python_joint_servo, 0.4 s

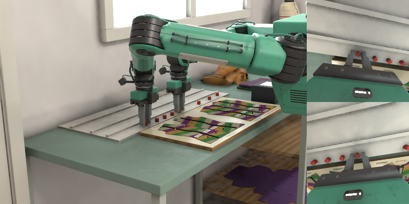R joints 89 19 -98 94 -91 82 -101, 575 -17 25, -1 0 -100, -9 -100 0, 24. L joints 106 35 -122 98 100 -67 53, 602 193 25, 0 1 -100, -9 -100 -1, 24. Torso joints 499. Base. Camera -311 1580 532, 52 -82 -25, -85 -53 -2
right.servo_j([1.555, 0.338, -1.711, 1.634, -1.594, 1.430, -1.756])
right.gripper.move(0.024)
left.servo_j([1.847, 0.615, -2.124, 1.716, 1.742, -1.163, 0.917])
left.gripper.move(0.024)
torso.move(0.499)
base.move(0.000, 0.000, 0.000)

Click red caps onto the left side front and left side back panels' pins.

right.servo_j([1.553, 0.341, -1.708, 1.636, -1.594, 1.424, -1.757])
right.gripper.move(0.009)
left.servo_j([1.849, 0.616, -2.123, 1.716, 1.744, -1.164, 0.914])
left.gripper.move(0.009)
